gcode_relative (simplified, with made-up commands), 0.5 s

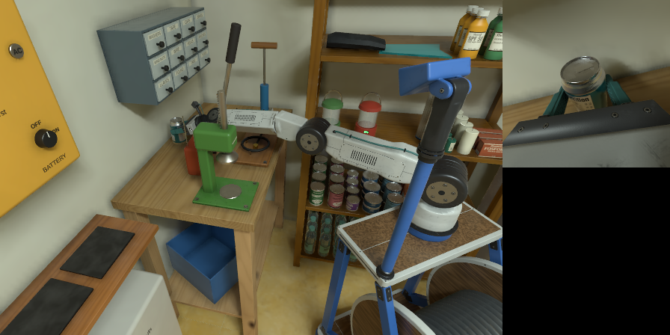R 1037 674 979, 60 74 -31, 78 -63 0, 65. Camera -244 787 1617, 77 -28 -58, -36 -93 -3

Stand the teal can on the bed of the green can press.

G91 G1 X6.1 Y-9.1 Z16.8 A0.0 B-0.5 C-0.5 S63.0
